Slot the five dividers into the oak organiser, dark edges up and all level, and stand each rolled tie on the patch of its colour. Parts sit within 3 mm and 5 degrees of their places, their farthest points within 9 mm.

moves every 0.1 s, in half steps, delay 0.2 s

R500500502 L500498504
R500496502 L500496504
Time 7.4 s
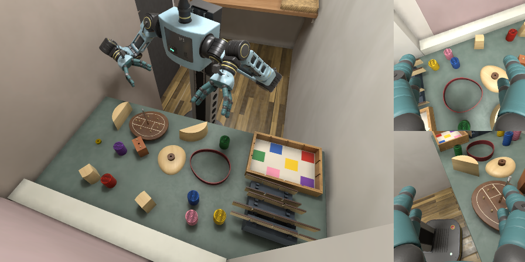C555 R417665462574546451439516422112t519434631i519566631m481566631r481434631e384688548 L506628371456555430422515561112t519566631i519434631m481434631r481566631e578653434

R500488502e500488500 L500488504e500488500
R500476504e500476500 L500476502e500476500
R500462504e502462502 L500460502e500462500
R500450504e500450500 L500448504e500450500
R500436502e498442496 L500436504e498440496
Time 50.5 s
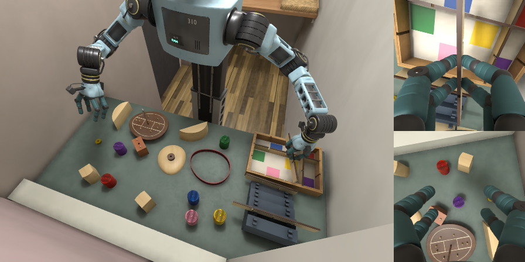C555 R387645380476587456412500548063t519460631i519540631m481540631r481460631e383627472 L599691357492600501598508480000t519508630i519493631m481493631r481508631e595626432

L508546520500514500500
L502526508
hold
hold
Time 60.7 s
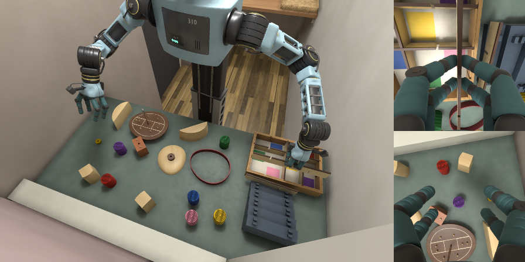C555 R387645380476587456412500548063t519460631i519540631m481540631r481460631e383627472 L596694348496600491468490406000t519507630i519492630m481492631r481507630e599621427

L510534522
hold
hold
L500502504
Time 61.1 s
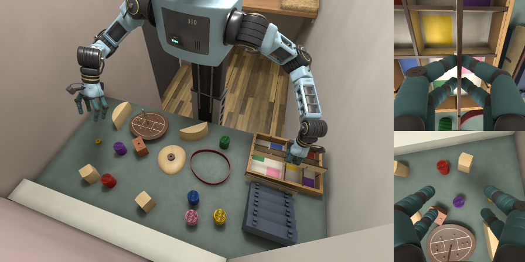C555 R387645380476587456412500548063t519460631i519540631m481540631r481460631e383627472 L599700353497600492468492406000t519507630i519492630m481492631r481507630e596624430

L500500504
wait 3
L500506502502500500500
L500514502506500498500
L500522502
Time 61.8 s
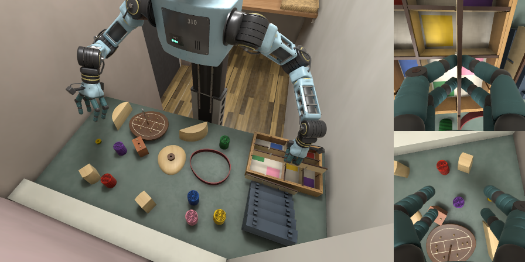C555 R386645380476587456412500548063t519460631i519540631m481540631r481460631e383627472 L599701353497600493468492406000t519507630i519492630m481492631r481507630e596624430

L500526500
L500526500
L500524502t500476485
L500516502
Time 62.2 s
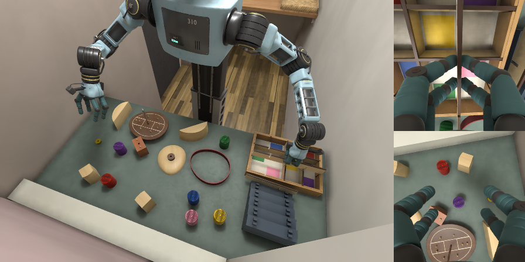C555 R386645380476587456412500548063t519460631i519540631m481540631r481460631e383627472 L599704353498600495468495405000t519507630i519492630m481492631r481507630e596625428

hold
hold
hold
L500508502
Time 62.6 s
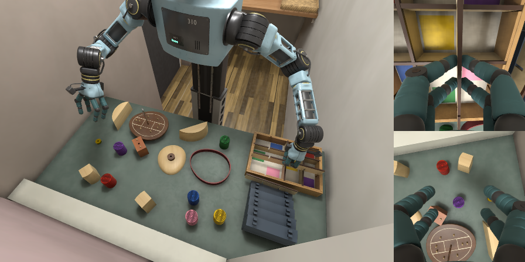C555 R386645380476587456412500548063t519460631i519540631m481540631r481460631e383627472 L599707353498600495468495405000t519507630i519492630m481492631r481507630e596626427

L500516502
L500526502
L500532502
L500536502
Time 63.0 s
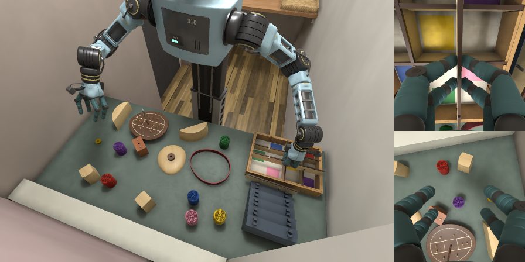C555 R386645380476587456412500548063t519460631i519540631m481540631r481460631e383627472 L599708353498600495468495405000t519507630i519492630m481492631r481507630e596626427

L500536502
L502536502
L502532502
L502524502
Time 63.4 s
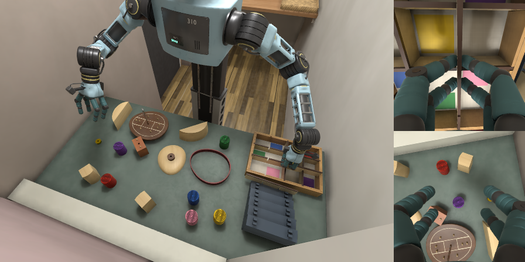C555 R386645380476587456412500548063t519460631i519540631m481540631r481460631e383627472 L599714353498600495468495405000t519507630i519492630m481492631r481507630e594628425

hold
hold
hold
hold
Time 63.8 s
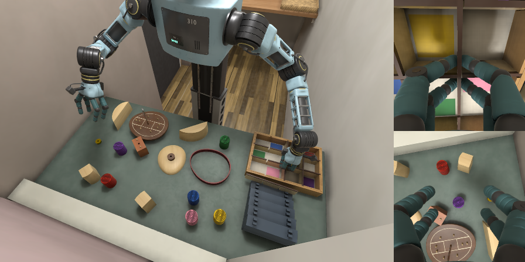C555 R386645380476587456412500548063t519460631i519540631m481540631r481460631e383627472 L599717353498600495468495406000t519507630i519492630m481492631r481507630e594629424

Lt500488494i500521488m500522487r500479488
Lt500501500i500500501m500500501r500501500
Lt500502500i500498500m500498500r500502500
Lt500504500i500496500m500496500r500504500
Li500496499m500496499
Lt500502500
Lt500502500i500498500m500497500r500502500
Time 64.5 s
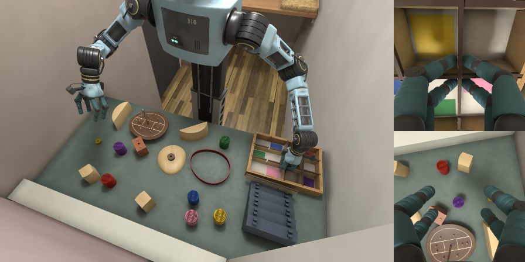C555 R386645380476587456412500548063t519460631i519540631m481540631r481460631e383627472 L599717353498600495468495405005t519511630i519489631m481489631r481511631e594629424

Li500498500r500503500
Lt500502501i500498501
Lt500502501
L500492500
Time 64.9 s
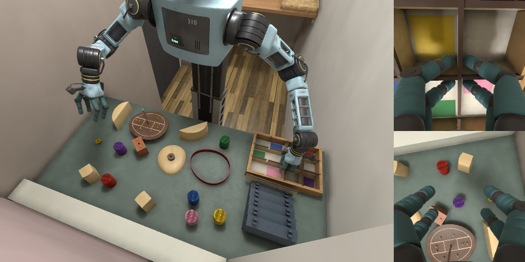C555 R386645380476587456412500548063t519460631i519540631m481540631r481460631e383627472 L599717353498600495468495405012t519514631i519486631m481486631r481514631e594629424

L500480502m500499500
L498454500
L496424500
L482404484498502500500e516476512
L461400461496502502500
